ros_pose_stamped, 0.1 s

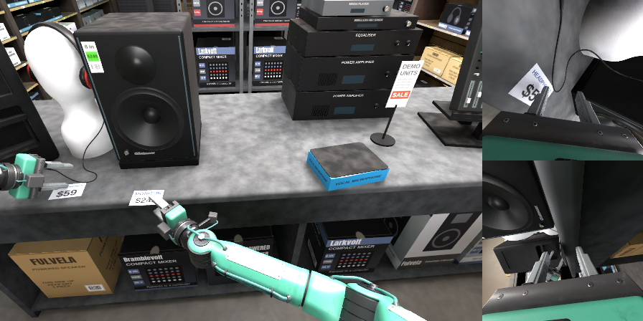R 680 192 -1, 75 67 0, 1 -1 -100, 50. L 774 463 49, 65 -49 -58, 47 -33 82, 50. Camera 142 -5 561, 79 -7 -61, -9 -100 0
right_pose: {position: {x: 0.6801, y: 0.1917, z: -0.0007}, orientation: {x: -0.647, y: 0.285, z: -0.293, w: 0.644}}
right_gripper: {position: 0.0502}
left_pose: {position: {x: 0.7744, y: 0.4634, z: 0.0485}, orientation: {x: 0.791, y: 0.403, z: 0.200, w: 0.415}}
left_gripper: {position: 0.0502}

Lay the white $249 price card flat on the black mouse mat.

right_pose: {position: {x: 0.6801, y: 0.1916, z: -0.0002}, orientation: {x: -0.647, y: 0.285, z: -0.293, w: 0.644}}
right_gripper: {position: 0.0117}
left_pose: {position: {x: 0.7744, y: 0.4636, z: 0.0485}, orientation: {x: 0.790, y: 0.404, z: 0.200, w: 0.415}}
